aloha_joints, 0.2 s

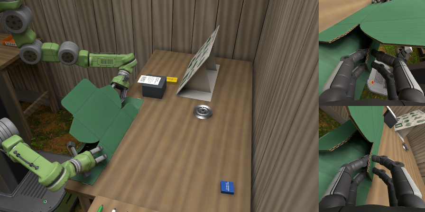R joints 23 14 31 49 107 -126 -2, 582 -176 816, 20 86 -47, 76 16 62, 0, tips 18 -6 146, 18 6 143, -18 7 146, -18 -6 147. L joints 21 7 64 13 108 -141 72, 515 159 818, -10 -85 -52, -82 -23 52, 0, tips 18 3 143, 18 -8 146, -18 -8 147, -18 4 145. Torso joints 621. Base. Camera 973 -842 1640, -17 77 -61, 98 21 0
[0.363, 0.117, 1.115, 0.235, 1.888, -2.462, 1.254, 0.00, 0.018, 0.003, 0.143, 0.018, -0.008, 0.146, -0.018, -0.008, 0.147, -0.018, 0.004, 0.145, 0.407, 0.236, 0.546, 0.858, 1.862, -2.197, -0.033, 0.00, 0.018, -0.006, 0.146, 0.018, 0.006, 0.143, -0.018, 0.007, 0.146, -0.018, -0.006, 0.147, 0.621, 0.000, 0.000, 0.000]

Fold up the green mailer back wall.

[0.371, -0.041, 1.189, 0.373, 1.884, -2.417, 1.115, 0.00, 0.018, -0.016, 0.132, 0.018, 0.027, 0.123, -0.018, 0.031, 0.116, -0.018, -0.028, 0.123, 0.413, 0.262, 0.542, 0.812, 1.870, -2.195, 0.034, 0.00, 0.018, 0.013, 0.136, 0.018, -0.021, 0.128, -0.018, -0.022, 0.127, -0.018, 0.030, 0.119, 0.621, 0.000, 0.000, 0.000]
